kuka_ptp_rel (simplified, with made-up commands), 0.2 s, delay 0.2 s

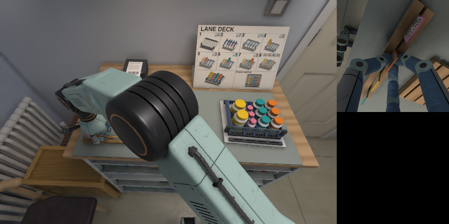R joints -54 47 72 -8 56 57, 352 499 902, 0 0 -100, 100 2 0, 2, tips 0 -10 147, 7 5 146, -7 5 147. Torso joints 272. Base. Head 3 54. Camera 46 214 1512, 59 3 -81, 5 -100 0

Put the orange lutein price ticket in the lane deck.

PTP_REL {A1 -0.03, A2 -0.27, A3 -0.02, A4 0.03, A5 0.28, A6 -0.01}
GRIP(0.0)
